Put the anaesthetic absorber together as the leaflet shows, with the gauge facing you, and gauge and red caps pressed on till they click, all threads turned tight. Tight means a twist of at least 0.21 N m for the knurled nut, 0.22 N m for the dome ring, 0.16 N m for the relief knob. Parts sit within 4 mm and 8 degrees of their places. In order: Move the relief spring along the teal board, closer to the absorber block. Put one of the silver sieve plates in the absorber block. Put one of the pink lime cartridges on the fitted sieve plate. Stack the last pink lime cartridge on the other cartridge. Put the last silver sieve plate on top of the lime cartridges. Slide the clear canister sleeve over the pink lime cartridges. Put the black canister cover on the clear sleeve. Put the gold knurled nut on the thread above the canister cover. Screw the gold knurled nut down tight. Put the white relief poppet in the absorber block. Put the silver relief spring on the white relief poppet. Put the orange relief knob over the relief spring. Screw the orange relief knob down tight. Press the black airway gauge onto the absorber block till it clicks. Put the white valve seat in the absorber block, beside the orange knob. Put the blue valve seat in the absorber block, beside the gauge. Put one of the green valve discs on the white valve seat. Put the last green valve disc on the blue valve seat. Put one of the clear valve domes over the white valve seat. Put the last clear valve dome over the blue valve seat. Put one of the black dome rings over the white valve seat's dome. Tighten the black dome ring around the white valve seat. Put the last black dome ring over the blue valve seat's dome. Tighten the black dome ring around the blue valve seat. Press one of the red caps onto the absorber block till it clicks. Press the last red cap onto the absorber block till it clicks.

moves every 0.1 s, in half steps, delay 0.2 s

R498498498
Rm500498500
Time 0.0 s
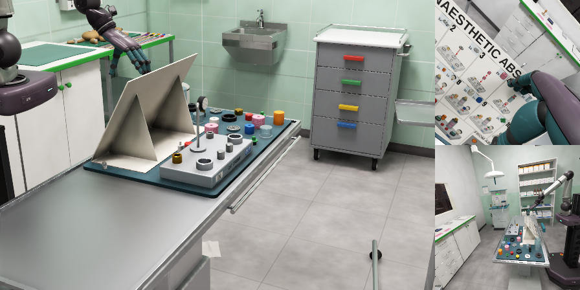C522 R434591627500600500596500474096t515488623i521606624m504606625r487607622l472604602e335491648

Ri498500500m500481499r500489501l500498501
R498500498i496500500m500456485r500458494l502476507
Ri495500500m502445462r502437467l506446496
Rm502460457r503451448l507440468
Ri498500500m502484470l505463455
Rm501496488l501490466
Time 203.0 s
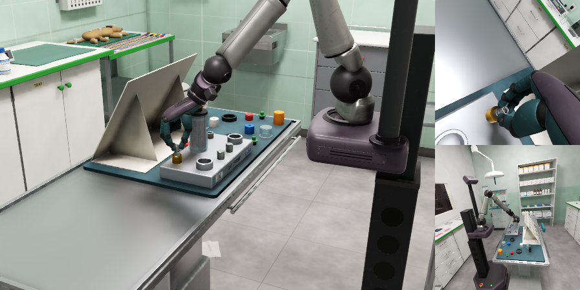C522 R473630578499600500401499489006t515535624i524556626m506556625r490543556l478542551e558512596

Rt500497500i500503500m500503500
Rt500495500i500505500m500505500
Rt500493500i500510500m500509500r500499502l501498502
Rt500496500i500507499m500507500r500498506l500499502
Rr500499505l500498505
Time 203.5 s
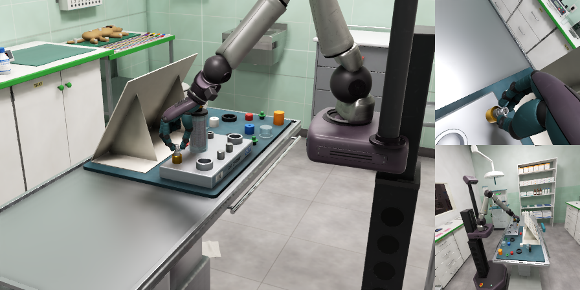C522 R473630578499600500401500488021t515528624i524564626m506563625r490542558l478541552e558512596

R502494503t500495500i500505500m500506500l500499504
R504482502t500488500i500512500m500513500r500500502
R504466502r500500502l501500502
R514442503500494500500r500500502
R527428504500488500500r500500502l500500502
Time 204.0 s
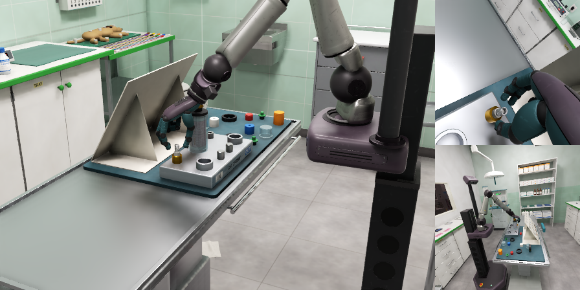C522 R473626578499600500401499488045t515517624i524577625m506577625r490541563l479539557e559511598

R548424511500482500500l500500502
R565432515500478500500r500499501e588478557
R571442520500474500500r500499501e591480543
R569458524500474500500r500499501e583486531
R565472529499476498500e571490525
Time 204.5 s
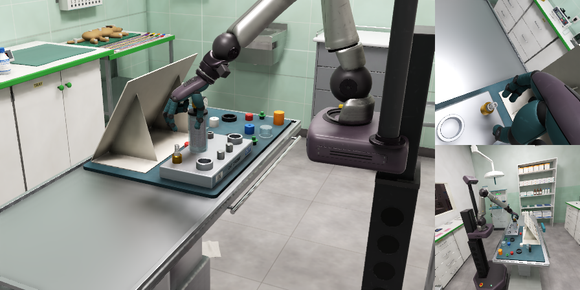C522 R484612581499600500403499475048t515516624i524578625m506578625r490540565l478539559e575506611

R561480531499478498500e568492515
R559482531499478498500e564494506
R555488533500480500500e557494499
R552492535500480500500e548496492
R549496537500482500500e542496487
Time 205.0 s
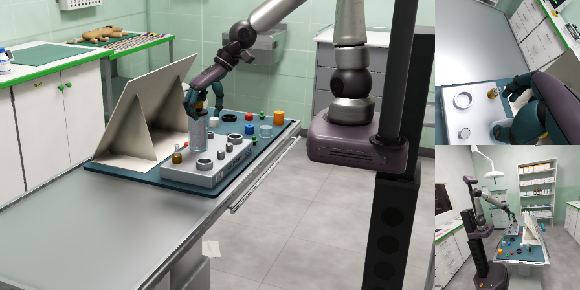C522 R495609586500600500408500461048t515516624i524578625m506578625r490540566l478539559e589504613

R546498537500482500500e538496482
R551500545500480500500e539500498
R564504563499474498500e549508542
R578508585499470498500e562518579
R585512602500466500500e567526595
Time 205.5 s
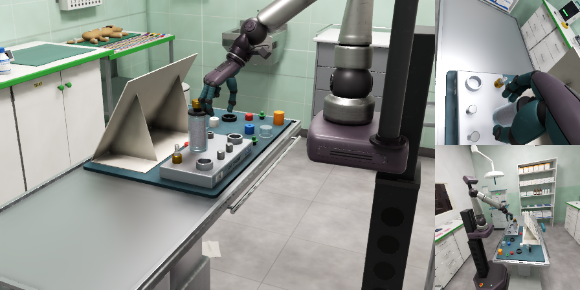C522 R507609596500600500416500446048t515516624i524578625m506578625r490540566l478539559e598504613

R585518610500466500500e564532590
R581524615500466500500e554536582
R575530616500468500500e545538576
R570532619502468499500
R568536621501470497500
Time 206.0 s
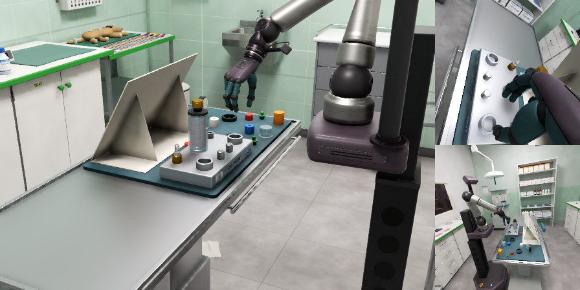C522 R522612617499600499430499429048t515516624i524578625m506578625r490540566l478539559e611511632

R564536623501472497500
R563538624501474497500
R559538626502476496500
R559538626503476498500
R557538626503476498500
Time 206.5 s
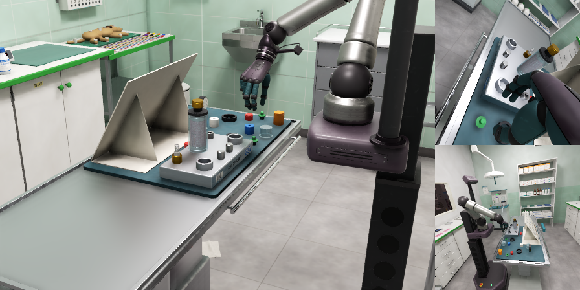C522 R536620645499600499447499415048t515516624i524578625m506578625r490540566l478539559e618521647

R557538626501478497500
R557536626502478496500
R557536626502480496500
R557534623503480498500
R557534616502480499500
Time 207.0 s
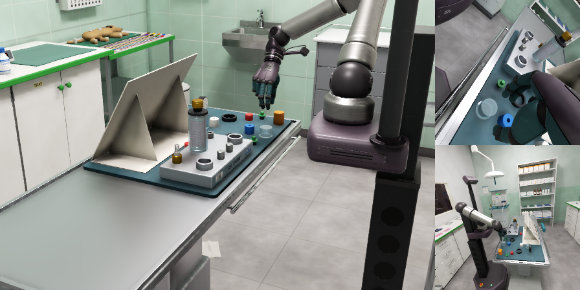C522 R548627671499600499461499408048t515516624i524578625m506578625r490540566l478539559e622532659

R553530602501482497500
R544524581501484497500
R528516549
hold
R503502505503498498500
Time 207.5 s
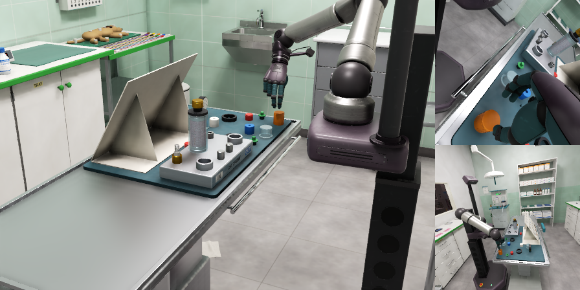C522 R556632688499600499472499404048t515516624i524578625m506578625r490540566l478539559e622542667

hold
hold
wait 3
R499498496
hold
hold
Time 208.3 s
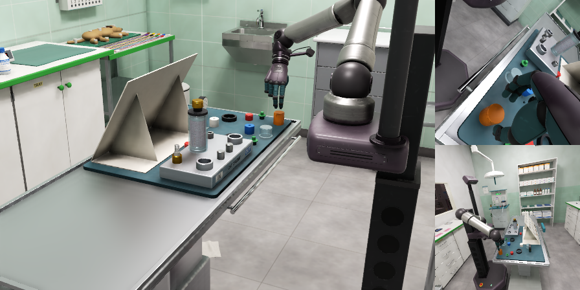C522 R557633689500600500472500404048t515516624i524578625m506578625r490540566l478539559e622542668

hold
R498514497
R498528497
R498536497
R501534497
R501530497
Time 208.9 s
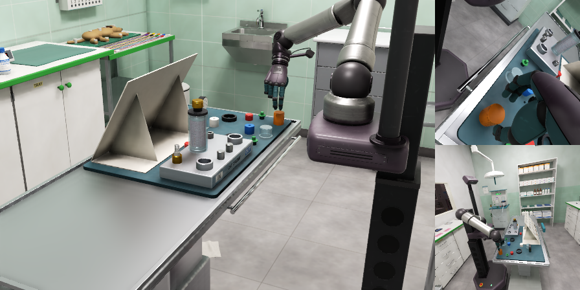C522 R556636689500600500472500404048t515516624i524578625m506578625r490540566l478539559e621543669

R501526497
R501518497
hold
hold
hold
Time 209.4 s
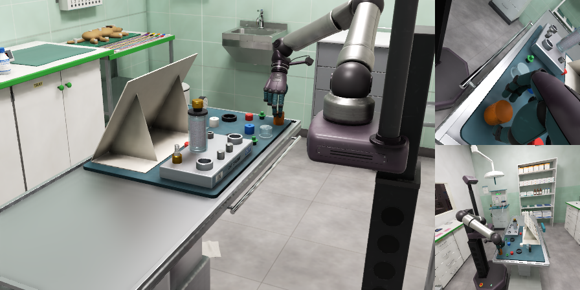C522 R556641689500600500472500404048t515516624i524578625m506578625r490540566l478539559e621546671

hold
R501500497t500505500i500496500m500490500
hold
Rt500505500i500495500m500495500
Rt500504500i500496500m500498500
Rt500504500i500496500m500500501
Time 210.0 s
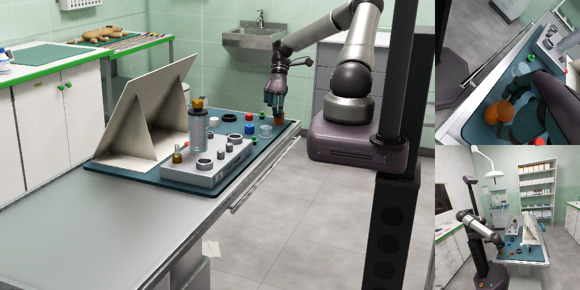C522 R557642689500600500472500404036t515520624i524573625m506570625r490540566l478539559e621546671

Rt500501500i500501500m500499500
Rt501515497i499494499m500492497r500501499l500500499
Rt503529491i498487497m499485494r500500497l501500497
R499494496500498500500t503530490i498486497m499484494
R498480494t502528491i498486497r500500497l501501497
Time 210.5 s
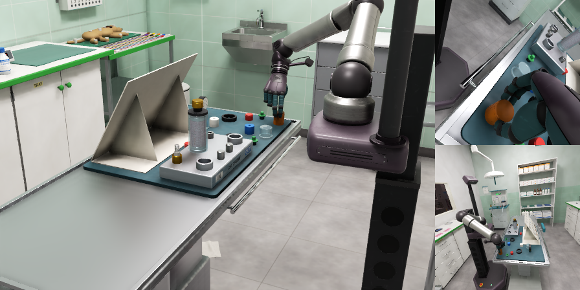C522 R557642689500600500472500404030t516524624i524570625m506569625r490540564l479539557e621546671

R491468479500496500500t501524493i499487497m500486495r500500497
R480462458500496500500t501521494i499489497m500488496r500500497l500500498
R468460430500496500500t500518495i499492498m501490497r500500497l500500498
R458456408500494500500t500514497i499494499m500492498l500500498
R452454391t499511497i500495499m500493498r500501497l500501498
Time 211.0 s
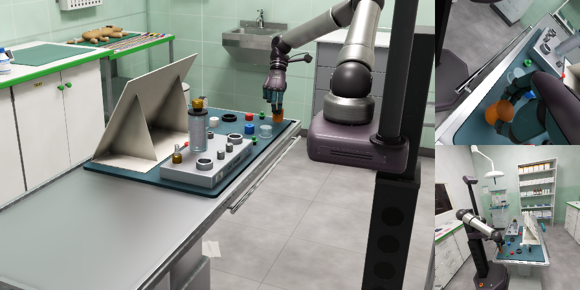C522 R554636683500600500475500403031t516524624i524569625m506569625r490540560l479540554e620541668

R448454381498494501500t499510498i500496499m500494498l500501498
R445454378498494501500t500509498e482458469
R445456378498494501500t500511498m500493498r499501499l500501499
R445458378500494500500t501512498i499495499
R447460377500494500500t501513497m500492497r500501499
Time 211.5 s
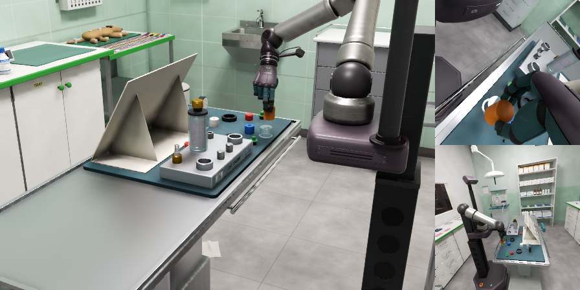C522 R541626657500600500479500402032t515523624i524569625m506569625r490541557l478542551e616531661

R444462376500494500500r500502499
R444464376498494501500m500492498
R441466378498492501500
R441466378498492501500
R437468379498492501500
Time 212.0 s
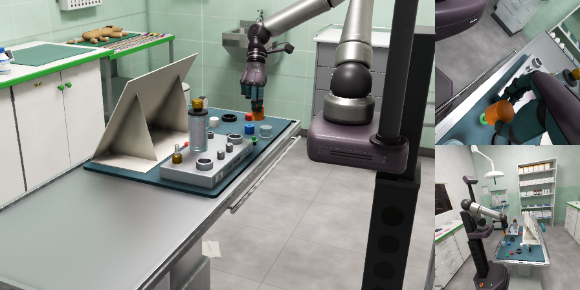C522 R529618631500600500484500401031t515523624i524569625m506569626r490543556l478542551e607524655

R435468380498492501500
R433470381498490501500
R430470383498490501500
R425474387498490501500
R420476390500490500500
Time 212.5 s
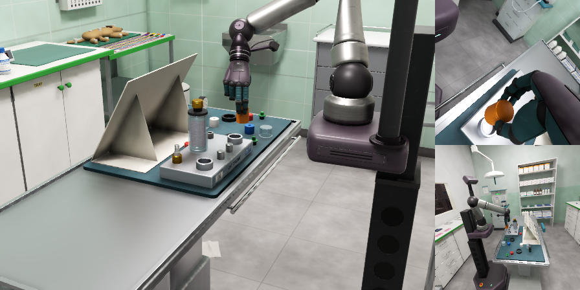C522 R516612609500600500490500400031t515523624i524569625m506569626r490543556l478542551e592521653

R413478394501490502500
R408482398499488503500
R402486406499488503500
R394492416498486501500
R386502434500486500500
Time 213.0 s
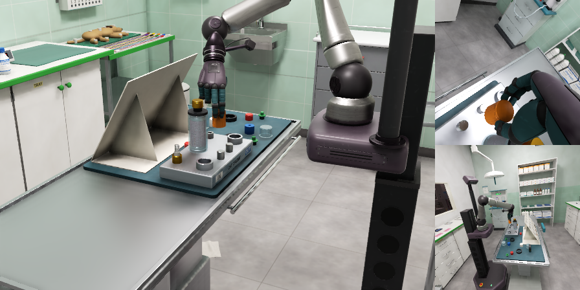C522 R495608585500600500499500400031t515523624i524569625m506569626r490543556l478542551e568523649

R381516451498484501500
R397532472501484502500
R427548488501486502500
R460548498
R484532501499496503500t501512498i499496499
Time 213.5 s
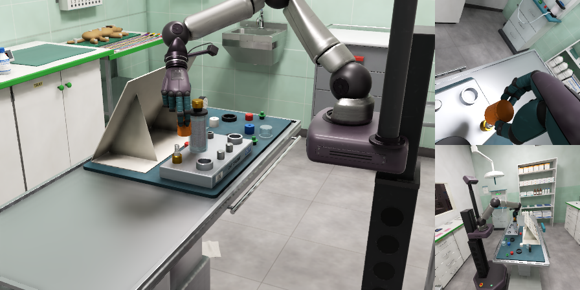C522 R475613577501600500510500400031t515523624i524569625m506569626r490543556l478542551e543535644

hold
hold
hold
hold
Rt500511497
Rm500493497
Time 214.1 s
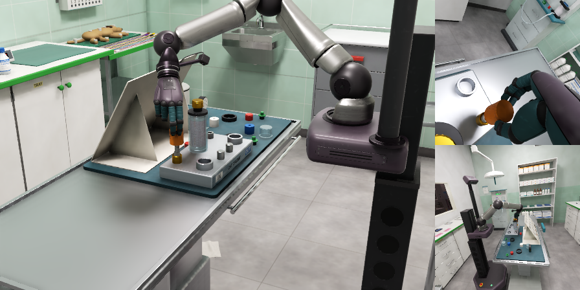C522 R472617577500600500511500401032t515523624i523570625m506569626r490543556l478542551e540539644

R505496504t500511498
Rt500513497i500495499m499492497
Rt500517496i500494499m499491497
Rt500518496
Ri499494499
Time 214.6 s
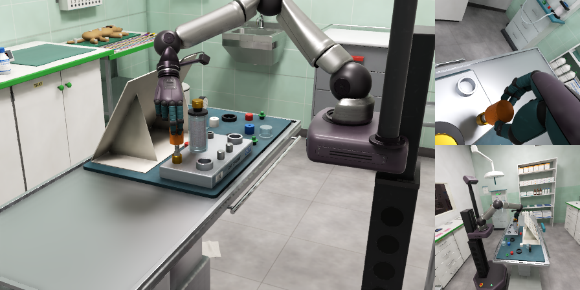C522 R473617578500600500511500401031t515523624i524569625m506568625r490543556l478542551e541538644

hold
Rt501515497
R503502501t500514497
R504508502t500513497i499495499m500492497
R502514503
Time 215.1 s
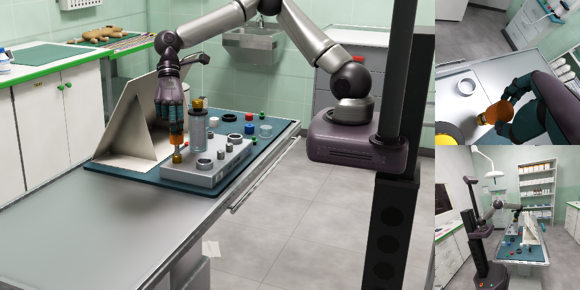C522 R473617578500600500511500401031t515523624i524569625m506568625r490543556l478542551e541538644

R502516503t500513497
R503514501
hold
R503504501
hold
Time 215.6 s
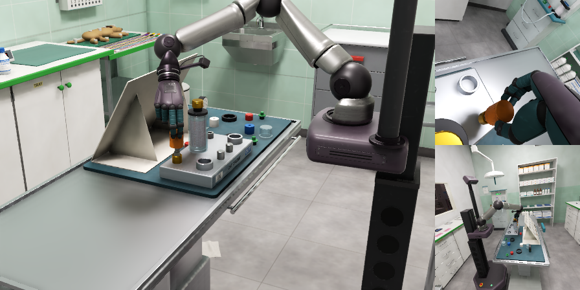C522 R473620578500600500511500401031t515523624i523569625m506568625r490543556l478542551e540540645

hold
hold
R503516501
R503532501
R503538501
R503532501
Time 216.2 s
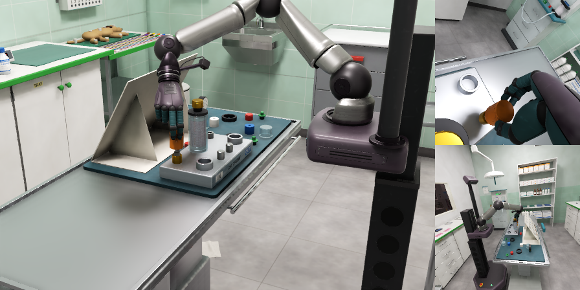C522 R473621578500600500511500401031t515523624i523569625m506568625r490543556l478542551e539541645

R503520501
hold
hold
hold
R503500501500542500500
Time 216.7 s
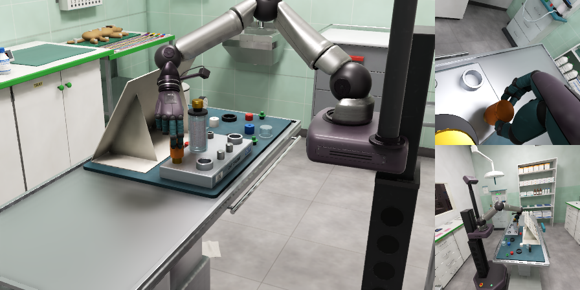C522 R473627578500600500511500401031t515523624i523569625m506569625r490543556l478542551e538543645

R503500501500586500500
R504500502500620500500t500515497i500495499
R502500503500630500500
R501502502500628500500t501516497i500495499
R501502502501622502500t502515497m500491497
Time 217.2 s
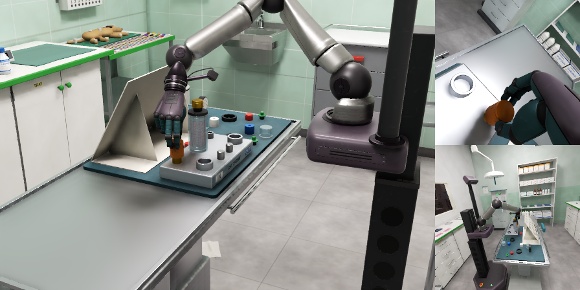C522 R473627578500600500465501406031t513523624i524569625m506569625r490543556l478542551e547529641

R502500503499604503500
R502500503499584503500
R502500503499566503500e525462378
R502500503501556502500t503514497
R504500502501552502500
